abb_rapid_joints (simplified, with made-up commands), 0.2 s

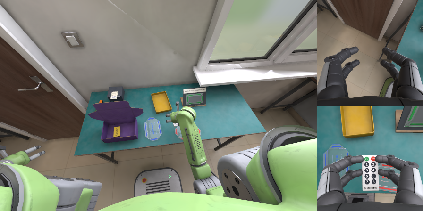R joints -6 -30 35 108 30 -103 126, 463 -163 119, 47 2 -88, 3 -100 0, 23, tips 18 -20 129, 18 18 128, -18 25 130, -18 -26 130. L joints 75 9 10 101 66 -117 88, 314 644 164, 52 24 -82, 43 -90 0, 55, tips 18 36 146, 18 -35 146, -18 -35 146, -18 35 146. Torso joints 755. Base. Camera 104 -8 810, 56 -7 -83, -12 -99 0
T_ROB_R: MoveAbsJ [-6.4,-29.6,35.1,108.1,30.0,-102.9,126.2], v10, fine, tool0;
T_ROB_R: g_MoveTo 22.6;
T_ROB_R: Set_thumb [18.4,-20.5,128.7];
T_ROB_R: Set_index [18.4,18.1,127.8];
T_ROB_R: Set_middle [-18.4,25.5,130.0];
T_ROB_R: Set_ring [-18.4,-25.7,129.9];
T_ROB_L: MoveAbsJ [75.3,8.9,10.4,100.8,65.6,-117.1,87.7], v10, fine, tool0;
T_ROB_L: g_MoveTo 55.1;
T_ROB_L: Set_thumb [18.4,35.8,146.4];
T_ROB_L: Set_index [18.4,-35.3,146.0];
T_ROB_L: Set_middle [-18.4,-35.3,146.0];
T_ROB_L: Set_ring [-18.4,35.3,146.0];
Set_torso [755.3];
Set_base [0.0,0.0,0.0];

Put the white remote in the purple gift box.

T_ROB_R: MoveAbsJ [-6.3,-29.6,35.1,108.1,30.0,-102.9,126.2], v50, fine, tool0;
T_ROB_R: g_MoveTo 22.7;
T_ROB_R: Set_index [18.4,18.1,127.9];
T_ROB_R: Set_middle [-18.4,16.7,126.9];
T_ROB_R: Set_ring [-18.4,-16.9,127.1];
T_ROB_L: MoveAbsJ [75.2,8.8,10.4,100.9,65.6,-117.1,87.8], v50, fine, tool0;
T_ROB_L: g_MoveTo 55.4;
T_ROB_L: Set_thumb [18.4,35.9,146.5];
T_ROB_L: Set_index [18.4,-35.5,146.1];
T_ROB_L: Set_middle [-18.4,-35.5,146.1];
T_ROB_L: Set_ring [-18.4,35.5,146.1];
Set_base [0.2,8.3,0.0];
